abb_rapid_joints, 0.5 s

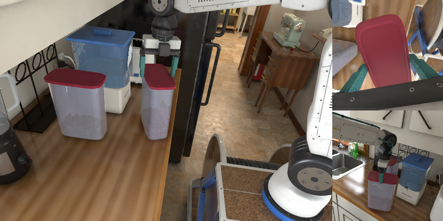R joints 113 7 98 2 72 -136, 39 -523 234, 2 -5 -100, -39 92 -5, 96. Camera 717 -443 567, -82 -5 -58, -12 99 9
MoveAbsJ [112.6,7.3,98.0,2.2,72.5,-136.1], vmax, fine, tool0;
g_MoveTo 95.6;

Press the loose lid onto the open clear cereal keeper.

MoveAbsJ [111.6,8.9,97.5,-0.2,73.7,-134.5], vmax, fine, tool0;
g_MoveTo 80.0;
